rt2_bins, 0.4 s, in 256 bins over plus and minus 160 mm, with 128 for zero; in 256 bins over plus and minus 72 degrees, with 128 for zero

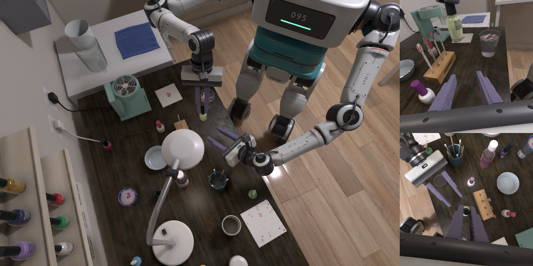R 472 -180 200, 30 13 -95, 37 -93 -1, 14. L 487 -118 52, -30 -81 -50, -94 34 0, 50. Base. Camera 858 41 994, -34 -21 -91, -46 89 -4

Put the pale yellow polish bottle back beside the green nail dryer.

0 136 75 193 126 132 100 238 128 128 128 128 128 128 156 128 128 128
